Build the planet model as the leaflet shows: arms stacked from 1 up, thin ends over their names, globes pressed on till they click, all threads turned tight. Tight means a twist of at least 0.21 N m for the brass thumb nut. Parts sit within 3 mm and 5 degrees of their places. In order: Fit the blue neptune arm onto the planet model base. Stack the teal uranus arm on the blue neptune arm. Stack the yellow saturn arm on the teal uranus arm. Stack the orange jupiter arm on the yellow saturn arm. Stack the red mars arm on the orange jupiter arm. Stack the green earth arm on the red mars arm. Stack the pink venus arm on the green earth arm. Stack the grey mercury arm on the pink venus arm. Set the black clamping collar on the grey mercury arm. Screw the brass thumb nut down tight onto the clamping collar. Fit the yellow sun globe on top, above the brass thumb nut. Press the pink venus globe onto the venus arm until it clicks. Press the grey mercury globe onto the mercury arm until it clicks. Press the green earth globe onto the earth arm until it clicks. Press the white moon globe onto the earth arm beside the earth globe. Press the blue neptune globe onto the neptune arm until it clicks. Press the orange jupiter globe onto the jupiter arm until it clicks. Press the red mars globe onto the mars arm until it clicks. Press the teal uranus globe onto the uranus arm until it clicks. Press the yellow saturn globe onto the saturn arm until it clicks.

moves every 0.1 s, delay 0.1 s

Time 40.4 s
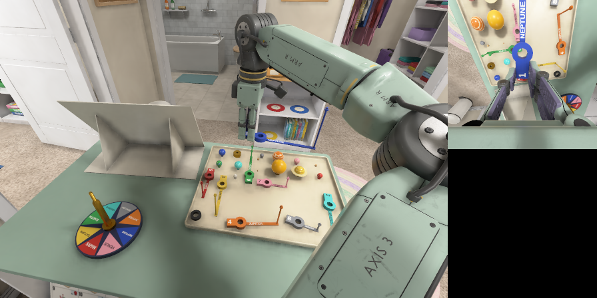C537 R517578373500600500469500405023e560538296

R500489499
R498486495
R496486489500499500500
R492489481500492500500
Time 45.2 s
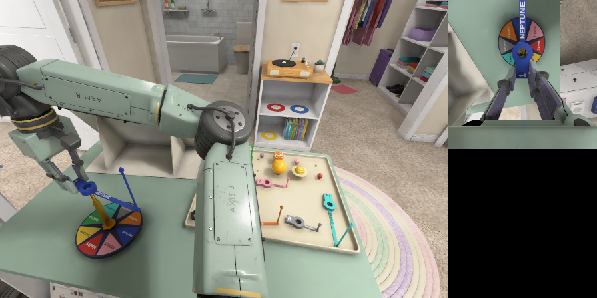C537 R413587334500600500461500408023e499553331

R499500501500500500500
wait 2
R500500499
hold
R500500500
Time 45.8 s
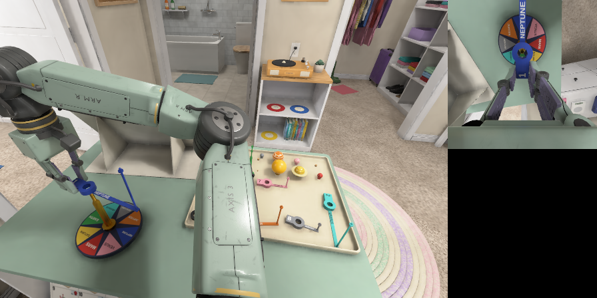C537 R413587334500600500461500408023e499553331

hold
hold
R500503500
R500507500500501500500
R500512501
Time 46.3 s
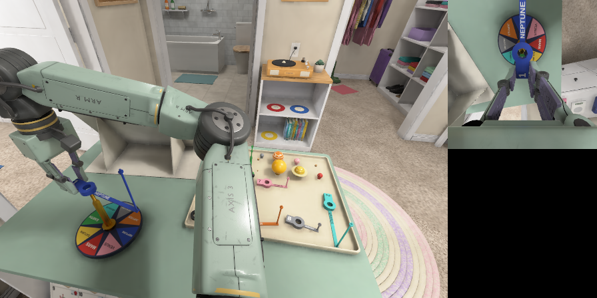C537 R413588334500600500461500408023e499554332

R500515501
R500515500
R500515500
R500516500
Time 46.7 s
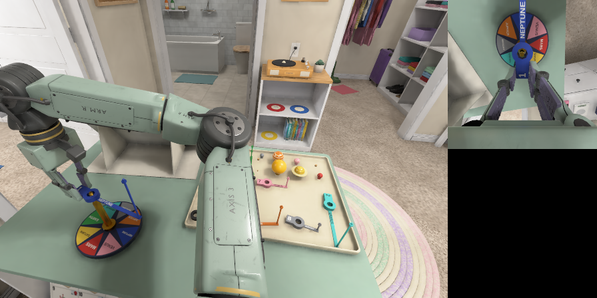C537 R413593334500600500460500408023e500557332

R500517500
R500521500
R500526499
R500529499
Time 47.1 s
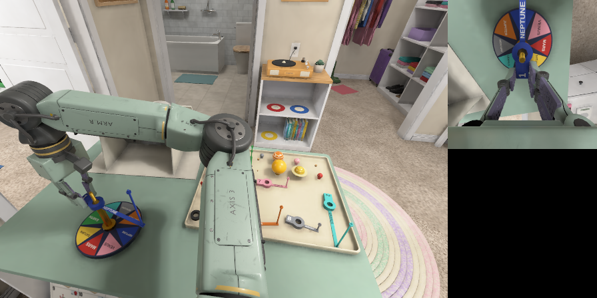C537 R413601334500600500460500408023e501561333

R500530499
R500530499
R500528499
R500522500
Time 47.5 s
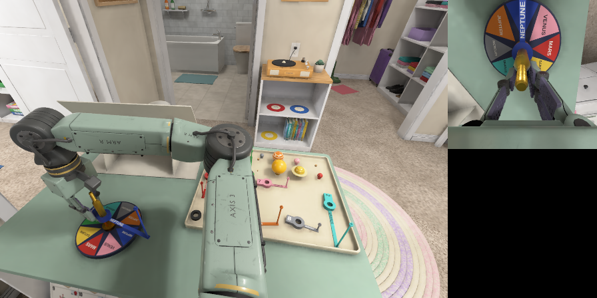C537 R412616334500600501461500408023e502567335

R500516500
R500511499
R500506499
hold
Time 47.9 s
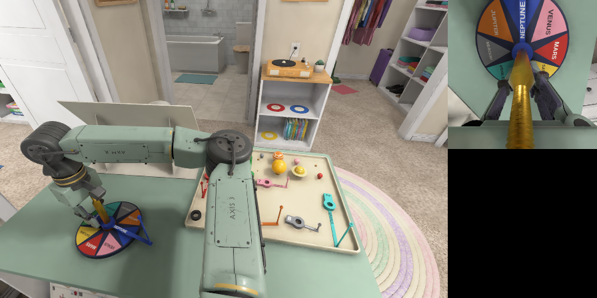C537 R412622334500600500460500408023e502571335

hold
hold
R500500500500500500510
hold
hold
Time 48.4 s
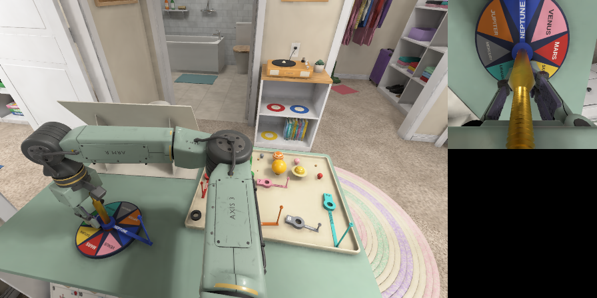C537 R412622334500600500460500408025e502571335

hold
hold
hold
R500495500
R500488500
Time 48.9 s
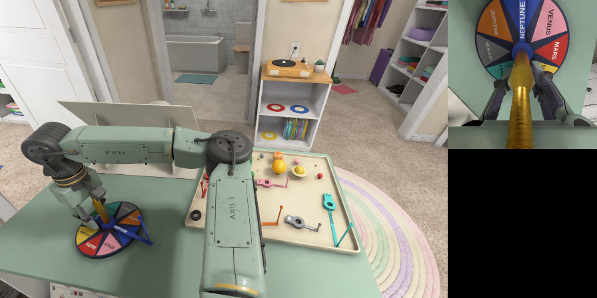C537 R412622334500600500460500408033e502571335

R500476500
R501465500500501500500
R503455500500507499497
R506447500500515500500
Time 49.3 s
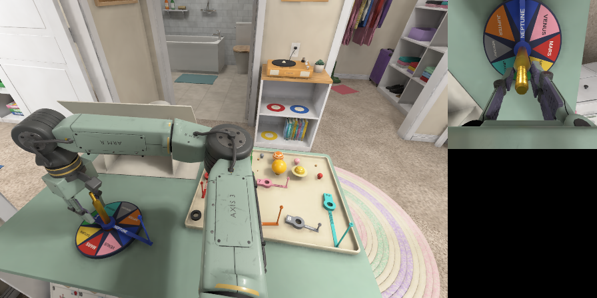C537 R413613334500600500460500408034e502566334

R511444499500521500500
R516446499499523500500
R520453498499524500500
R525463498500524499500
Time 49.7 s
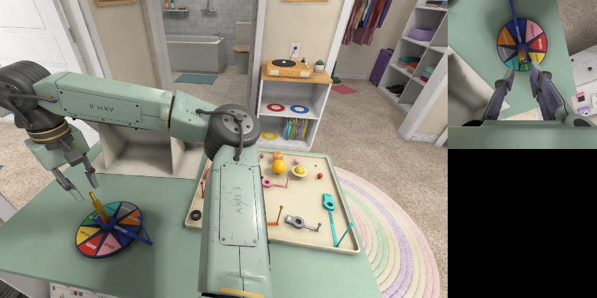C537 R416592334500600500440500420031e504553331

R532470498500525499500
R539476498500526500500
R543485498500527500500
R546494499499526499500
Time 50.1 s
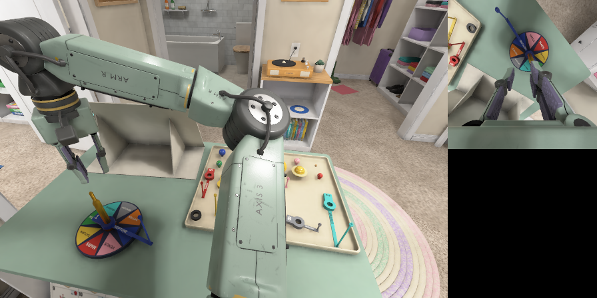C537 R430576333500600500413500451031e516545327

R550504499499527499500
R553510500500529500500
R556514501500528500500e554503473
R557516501499525499500
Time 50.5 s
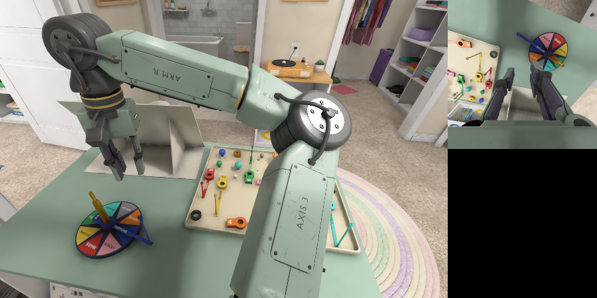C537 R452576333499600501400500491031e537544319

R558517502499520499500
R559517503499515500500
R559517505500508500500e544510460
R558517506500502499500e539505457
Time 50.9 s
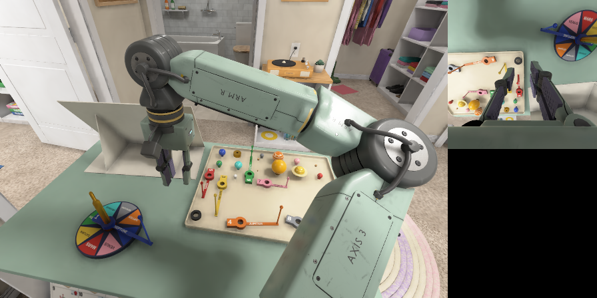C537 R477583333499600500403499522031e559549305

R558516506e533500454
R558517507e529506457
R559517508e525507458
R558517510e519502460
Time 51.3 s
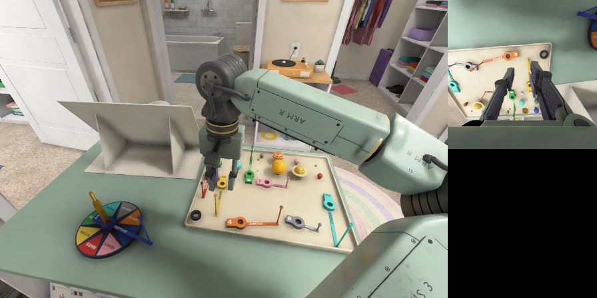C537 R499590336500600500403500524031e574552286

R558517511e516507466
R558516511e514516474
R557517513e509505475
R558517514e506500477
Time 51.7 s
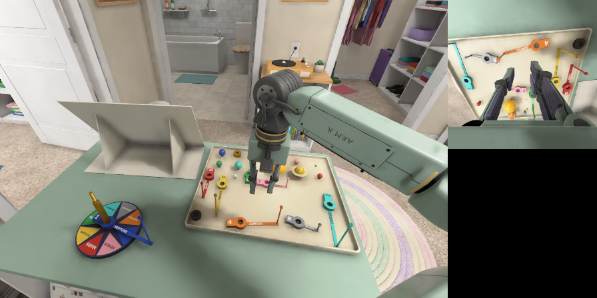C537 R525597340500600500403500524031e582556271

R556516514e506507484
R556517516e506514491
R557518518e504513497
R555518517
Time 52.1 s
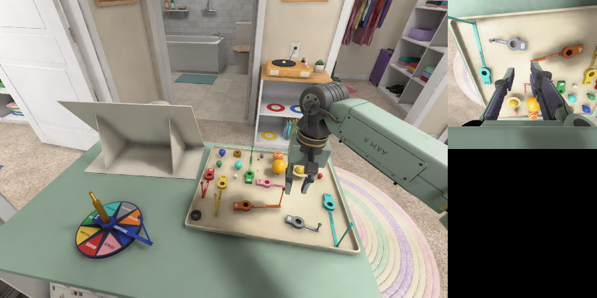C537 R553605347499600500403500524030e585559264

R551518517
R543517516
R535516514
R526513511
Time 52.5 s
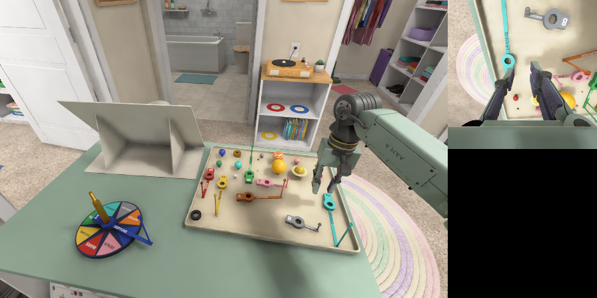C537 R575613353499600499403500524031e586564265

R516510508
R508508505
R503505502
hold
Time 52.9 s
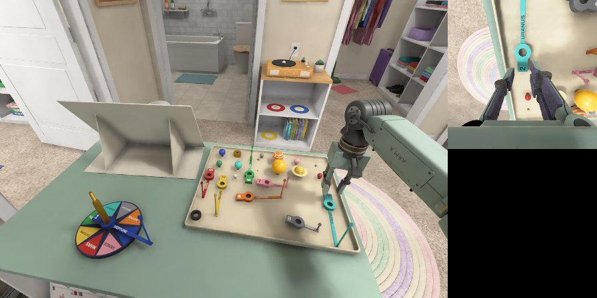C537 R583618356500600499403500524031e586567267

hold
hold
hold
R499503501
R499508502
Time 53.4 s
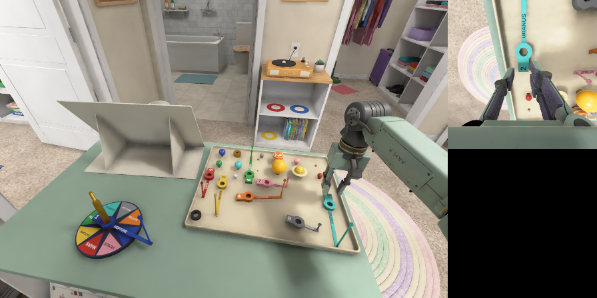C537 R583618357500600500403500524031e586567267

R499514502
R499517501
R499514500
R500509500
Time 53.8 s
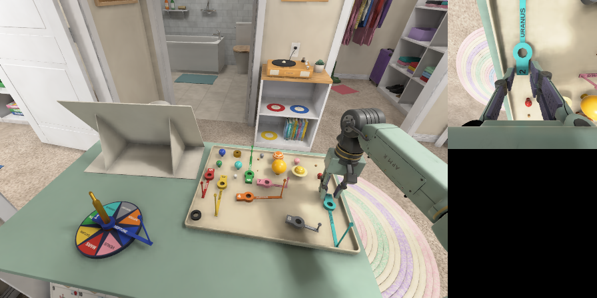C537 R583624357500600500403500524031e586570267

R500504500
hold
hold
R500500500500500500489
hold
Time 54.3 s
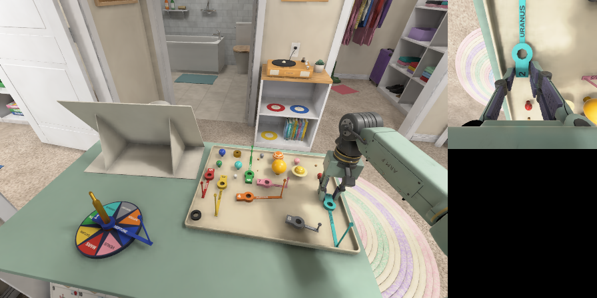C537 R583626357500600500403500524031e586571267

hold
hold
hold
hold
